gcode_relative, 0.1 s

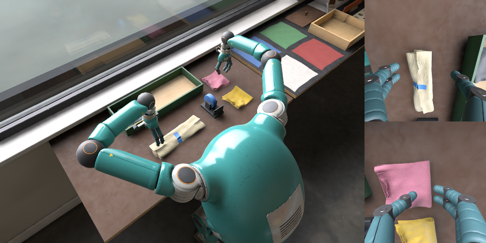R 596 -488 61, 0 3 -100, -7 -100 -3, 33, tips 0 -26 146, 12 25 147, -12 25 147. L 434 141 135, -1 -1 -100, 100 -7 -1, 104, tips 0 61 145, 12 -60 146, -12 -60 146. Base. Camera -185 440 1119, 48 -37 -80, -63 -78 -2

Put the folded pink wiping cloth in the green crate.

T1 G91 G1 X0.1 Y-0.2 Z-1.6 A0.0 B0.0 C0.6 S33.0
T2 G91 G1 X-2.5 Y0.0 Z-0.1 A0.0 B-0.1 C0.7 S107.6
